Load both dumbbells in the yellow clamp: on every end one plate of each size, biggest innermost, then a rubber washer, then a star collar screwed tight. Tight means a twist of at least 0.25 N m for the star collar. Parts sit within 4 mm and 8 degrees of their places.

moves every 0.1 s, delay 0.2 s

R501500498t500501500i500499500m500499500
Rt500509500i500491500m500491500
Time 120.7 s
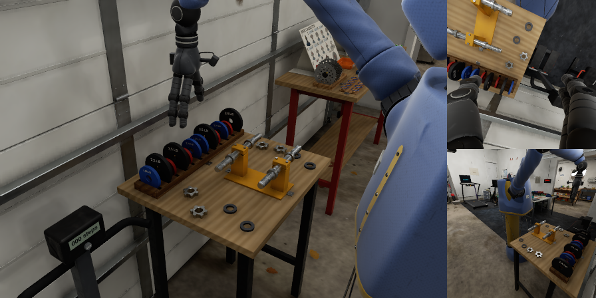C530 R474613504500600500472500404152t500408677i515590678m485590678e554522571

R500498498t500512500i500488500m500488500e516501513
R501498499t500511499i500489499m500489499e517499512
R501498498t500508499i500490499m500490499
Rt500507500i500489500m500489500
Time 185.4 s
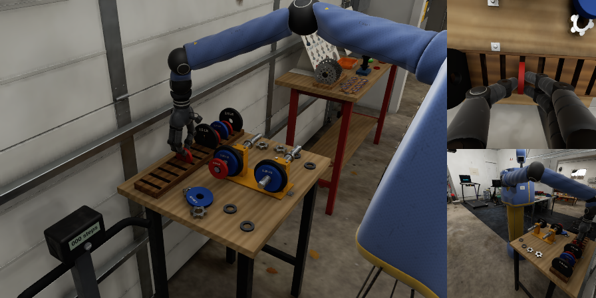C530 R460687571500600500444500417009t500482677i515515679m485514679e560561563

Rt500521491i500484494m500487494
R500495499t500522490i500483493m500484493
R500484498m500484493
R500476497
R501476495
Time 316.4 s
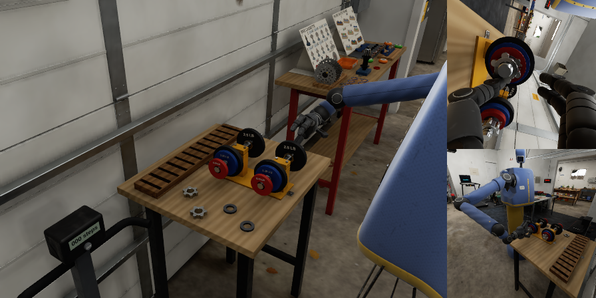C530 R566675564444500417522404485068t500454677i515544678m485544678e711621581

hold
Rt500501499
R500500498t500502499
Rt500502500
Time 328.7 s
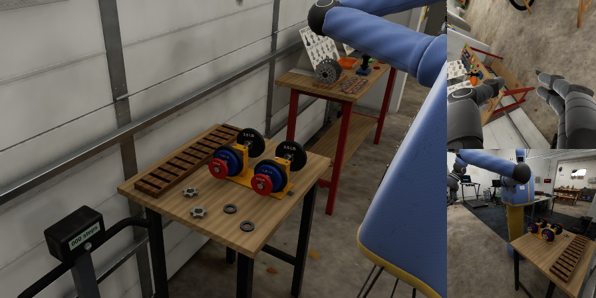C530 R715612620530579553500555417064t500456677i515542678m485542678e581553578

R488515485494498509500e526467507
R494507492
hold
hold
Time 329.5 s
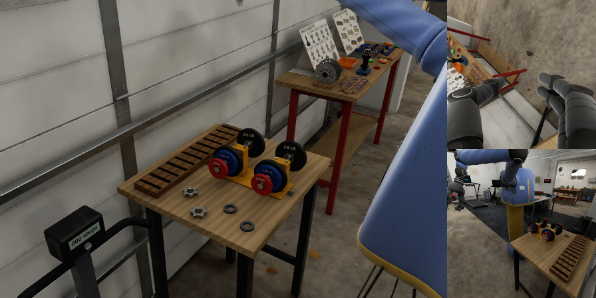C530 R708621614514587547494549413064t500456677i515542678m485542678e586535576

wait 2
Rt500494502i500506502m500506502
R501499497t500483504i500517503m500517503
Rt500465503i500534503m500536502
Rt500460498i500535499m500538498
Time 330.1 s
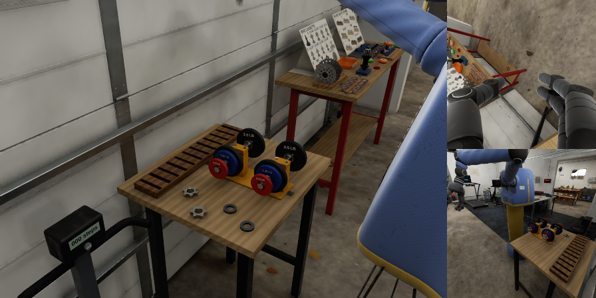C530 R708621613514587547494549413070t500453678i515546679m485546680e586535576

Rt500473497i500531497m500526498
Rt500487497m500516497
Rt500493498
Rt500495498i500502499
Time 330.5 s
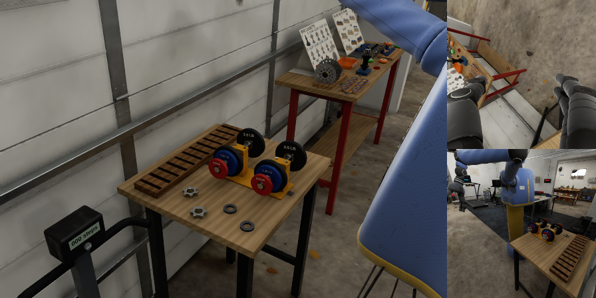C530 R708621613514587547494549413151t500412678i515586679m485585680e586535576

hold
Rt500500499 B499500503
Rt500501500 B496500509
B493501517
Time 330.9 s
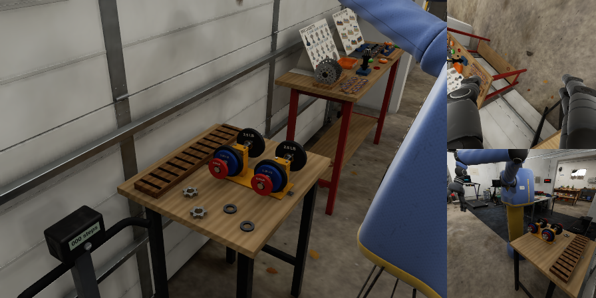C530 R708621613514587547494549413152t500407676i515590678m485591678e586535576

B490501525
B487501532
B485501540
B482502547
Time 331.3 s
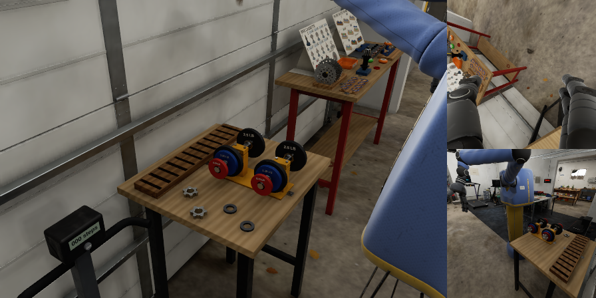C530 R701621615512587548498549413152t500408676i515591678m485591678e581534572

B479502553
R500499498 B476502560
B475502565
B473502570
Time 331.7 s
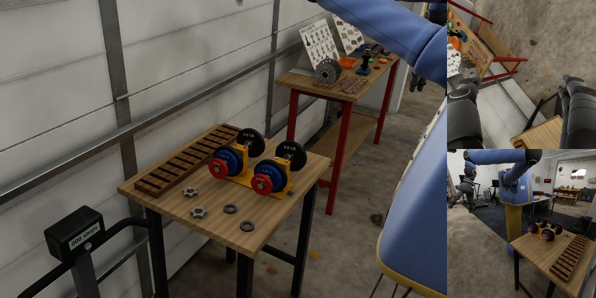C530 R674621617504587549511548413152t500408676i515591678m485591678e559535554

B471501574
B469501579
B468502581
B467502584
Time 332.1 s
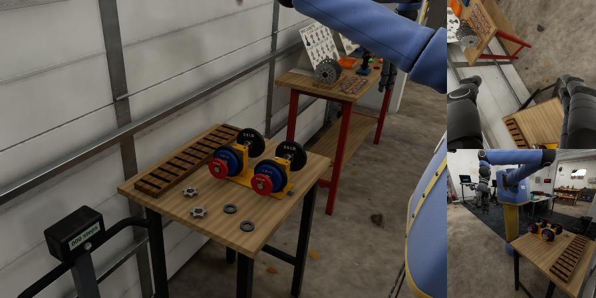C530 R638621615494587549529548417152t500408676i515591678m485591678e538535528

B466502586
B465501588
B465502590
B466504590
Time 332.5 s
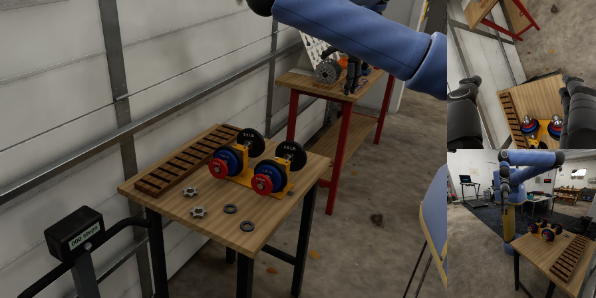C530 R598620601483587546548549427152t500408676i515591678m485591678e521535494

B467504588
B467502586
B468500583
B468500580
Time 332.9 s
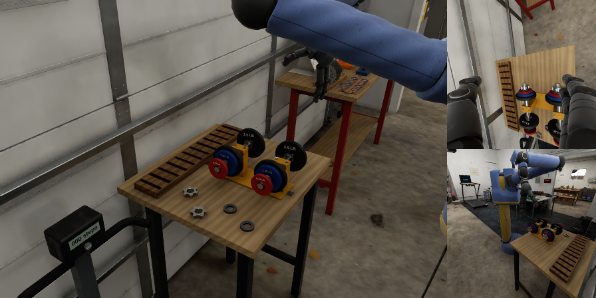C530 R560621577471587540565548441152t500408676i515591678m485591678e512537454

B469501576
B470501572
B472502567
B475501562
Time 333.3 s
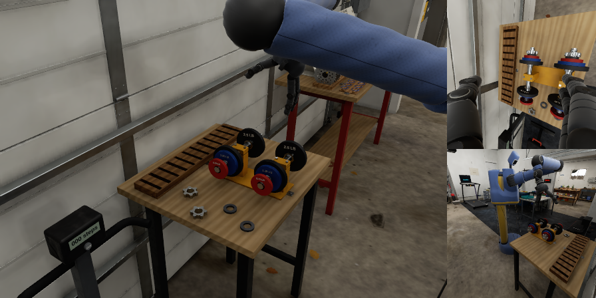C530 R535620552464587534575549455152t500408676i515591678m485591678e511538427

B479501556
B481501550
B483501543
B485501536
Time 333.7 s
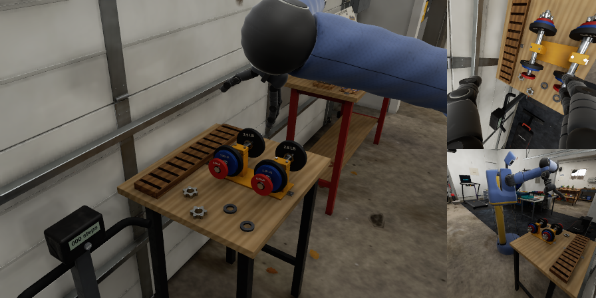C530 R516622526459587527582548470152t500408676i515591678m485591678e516540399

B489502529
B492501521
B495500513
hold
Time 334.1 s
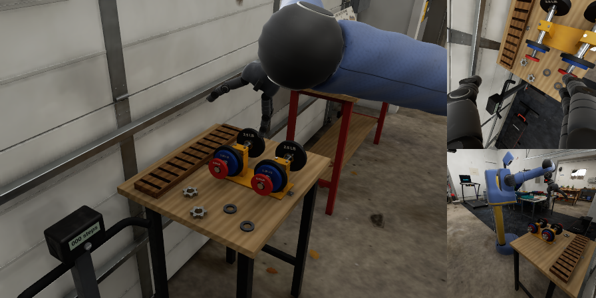C530 R508621508455587522585549480152t500408676i515591678m485591678e523540380

hold
hold
hold
R500506498501499499500t500509500i500491500m500491500e497489517
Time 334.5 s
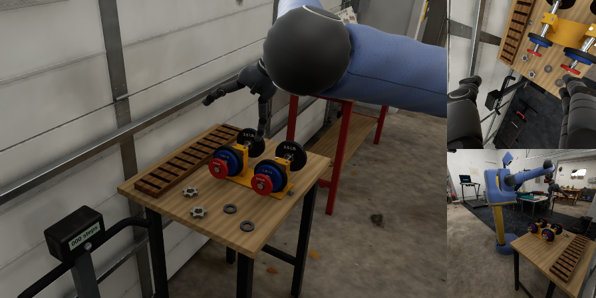C530 R506621505455587521585548481152t500408676i515591678m485591678e523539379

R499513498501497498500t500512500i500488500m500488500e497486518
R498521498502494496500t500511500i500489500m500490499e498481521
R498528498503491494500t500509500i500489500m500491499e499477523
R497535498504486491500t500507500i500489500m500490500e498476527
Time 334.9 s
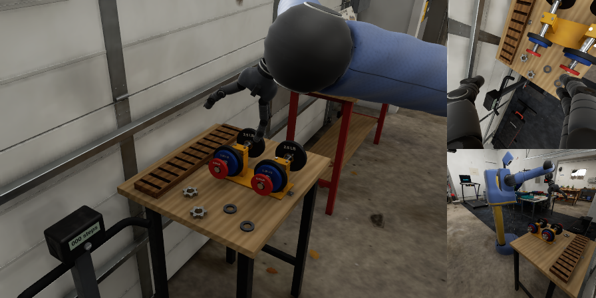C530 R507624505456588520587547484140t500418677i515580678m485581679e524537380

R497539497505482488500t500506500i500489500m500489500e498477530
R496542498505478487500t500506500i500489500m500489500e491495530
R496543498505476486500t500506500i500489500m500489500e485517528
R496544498504474485500t500507500i500489500m500489500e482528527
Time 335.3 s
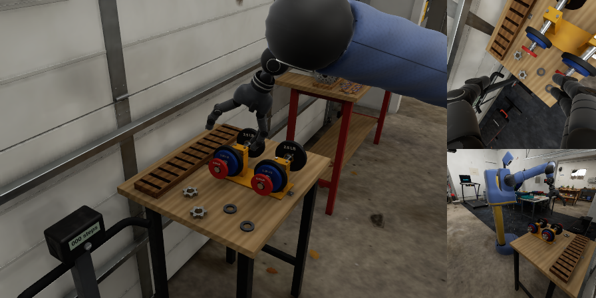C530 R506639505464592516593535506118t500427677i515568678m485569678e523532386

R495544498503472485500t500508500i500489500m500488500e485516532
R496544499501470485500t500508500i500489500m500489500e487506538
R496543500500469486500t500509500i500488497m500488498e486514537
R497543500499470487500t500509499i500488491m500488492e485527532
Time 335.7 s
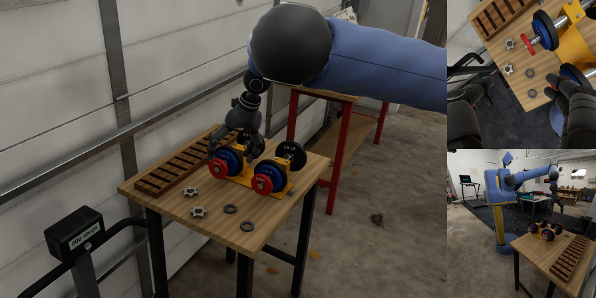C530 R504655505478597510591517539099t500434677i515556678m485557678e519540390

R498544500498473488500t500509500i500488486m500488487
R499544499498478491500t500509500i500495493m500495493
R501544499498484494500t500511493i500497493m500496492
R502542499499491497500t500512489
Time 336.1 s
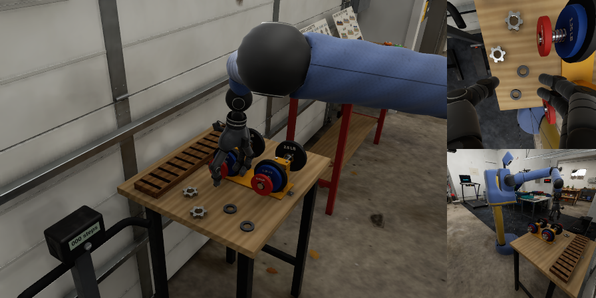C530 R504676505496600502565501576069t500447677i515538667m485539668e513554400

R503538499t500510489i500501500m500501500
R501531498t500506499i500497498m500497498
R501525498t500498502i500500499m500500499
R500518499t500500497m500499498
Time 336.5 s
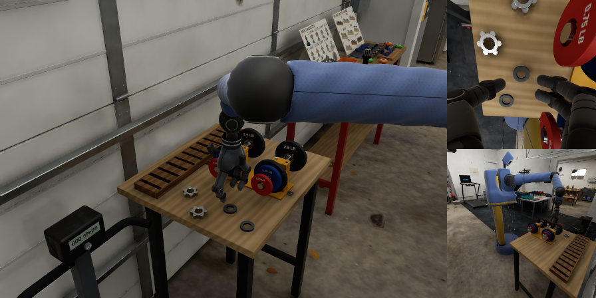C530 R505693505500600500556500583054t500461666i515538665m485538665e511566403

R500514499t500502497i500499500m500499500
R500508499t500506497i500496499m500496499
R500504499t500501497i500501500m500501500
R500502498t500499497i500502500m500502500
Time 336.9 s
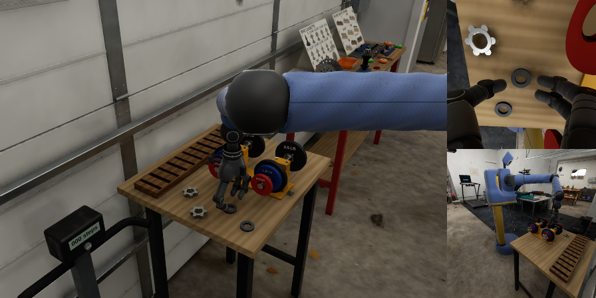C530 R505700505500600500556500583051t500462665i515536663m485536663e511570404

hold
hold
hold
hold
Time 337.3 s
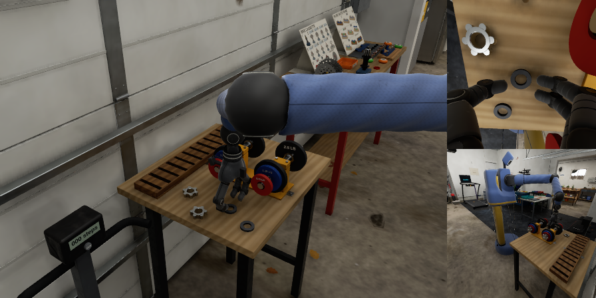C530 R505700505500600500556500583052t500462662i515536663m485537663e511570404

hold
R498501498
R496502497
hold
R499501498
hold
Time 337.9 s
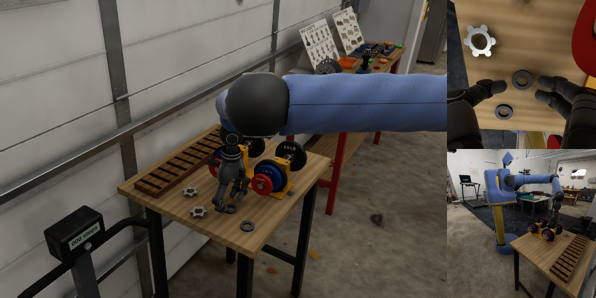C530 R504701504500600500556500583052t500462662i515537663m485537663e511570404

hold
R500508499
R500515499
R500516499
R500511499t500504496i500496497m500496497e497503515
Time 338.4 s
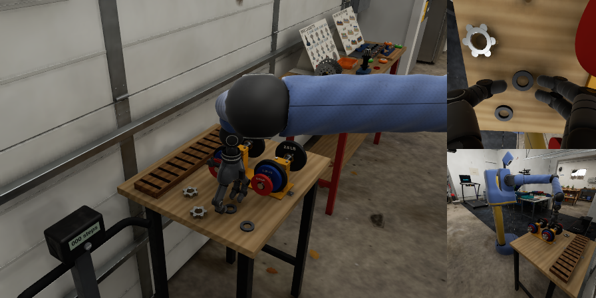C530 R504703504500600500556500583052t500462662i515537663m485537663e511572404

R500507499t500505496i500495497m500495497
R499504499i500495498m500495498
Rt500502500i500495500m500496500
Ri500495500m500495500
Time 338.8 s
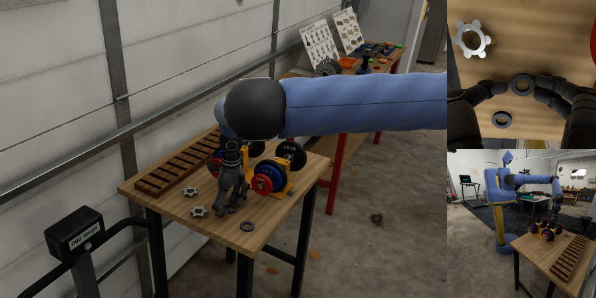C530 R504707505500600500556500583043t500466658i515532660m485532660e510574405

Rt500501501i500495500m500495500
Rt500507500i500495500m500495500
Rt500506500i500495500m500495500
Rt500500499i500499499m500499499
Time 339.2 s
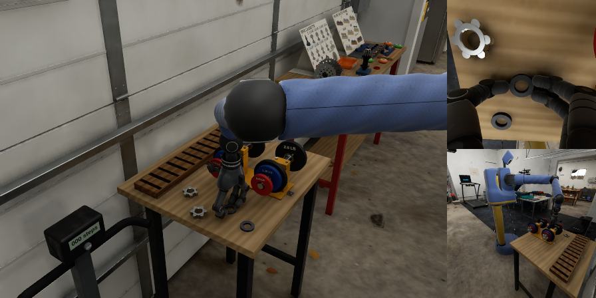C530 R504707505500600500556500583036t500468659i515527660m485527660e510574405

Rt500501498i500497498m500497498
Rt500504497i500496497m500496497
Rt500506497i500496498m500496498
Rt500506498
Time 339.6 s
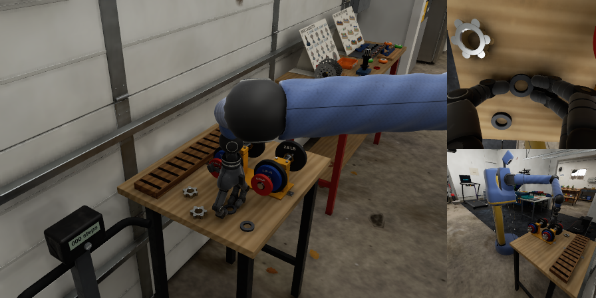C530 R504707505500600500556500583036t500468659i515526660m485526660e510574405

R500500498t500506498i500495499m500495499
R500495499
R500488498501500499500
R499481497507498495500
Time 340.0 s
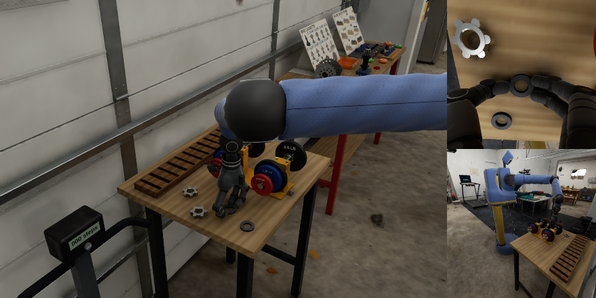C530 R504707504500600500556500583035t500469658i515526660m485527660e510574405

R497476494514495490500
R494476492520493485500
R492478493523492482500
R489481495524491481500
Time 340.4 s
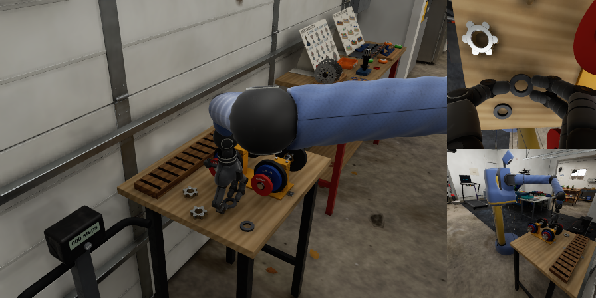C530 R504697504511598516550480584035t500469658i515526660m485526660e515576387

R488484498524492480500
R486487501523492479500e518543472
R485489504523493478500e515546484
R485491507523493477500e512549494
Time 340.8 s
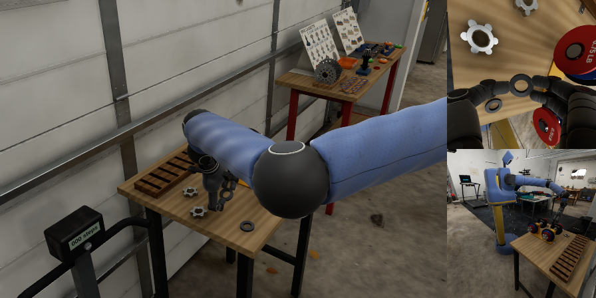C530 R501690503530584544533447578035t500469658i515526660m485527661e522587371

R485493509523494477500
R485494512522495477500
R486496515522496476500
R487497519521497476500
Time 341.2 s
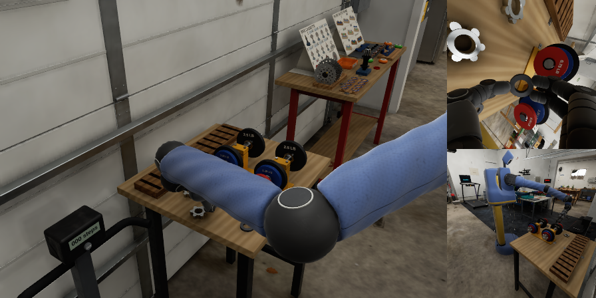C530 R494684508549550572501417556035t500469658i515526661m485527661e528611368

R488498521521497477500
R491498521518498480500
R495499520514499483500
R499500515509500490500
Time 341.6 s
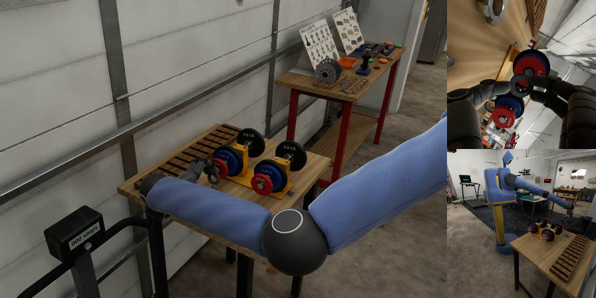C530 R490682516556515582474410535035t500469658i515526661m485527661e529625377

R503501510
R504500506
R504500505
R502501503
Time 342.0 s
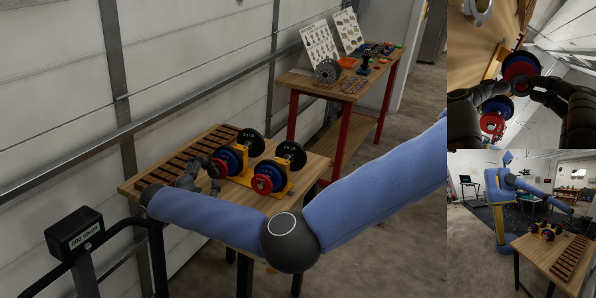C530 R491681522557500583463411526035t500469658i515526661m485527661e529634386

R501502502
hold
hold
hold
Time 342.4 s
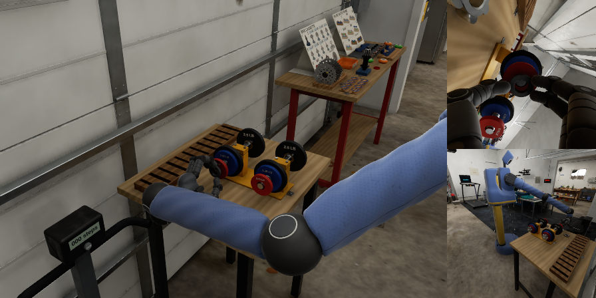C530 R492681524556500583463411526035t500469658i515526661m485527661e530636386

R501501502t500506499i500494497m500494497e503514500
R502502505e505515501
R503503506500500499500
R503500506
R505502506
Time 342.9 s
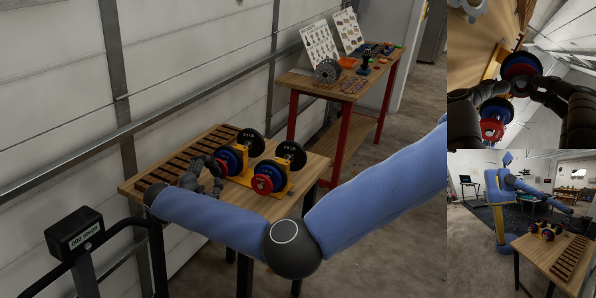C530 R492682525556500583463411526035t500469659i515526660m485526660e530639386

R505501506
hold
hold
hold
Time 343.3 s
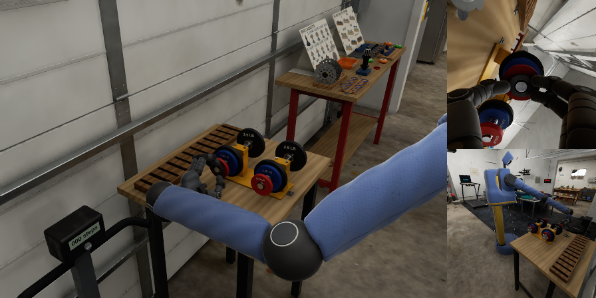C530 R494682528556500583462411526035t500468659i515526660m485526660e531640387

R503501504
R506501509
R508501511
R507501510
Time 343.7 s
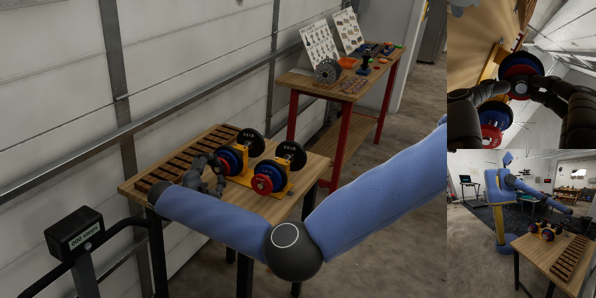C530 R495682530556500583462411526035t500468659i515526660m485526660e531642388

R506501507
R503501504t500505498i500496498m500496498
R502501502t500502500i500499500m500499500
Rt500499500i500501500m500501500
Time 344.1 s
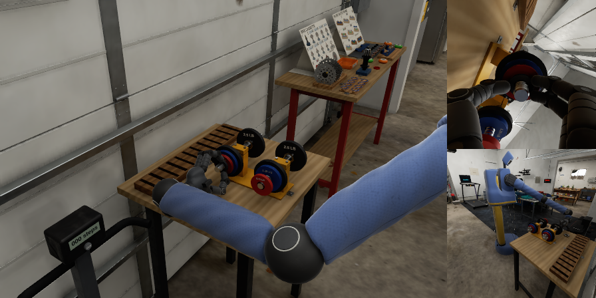C530 R498682533556500583463411526035t500469659i515526660m485526660e532644389

Rt500497500i500502500m500502500
Rt500496500i500503500m500503500
R500500500t500495501i500505500m500504500
Rt500495501i500507500m500507500
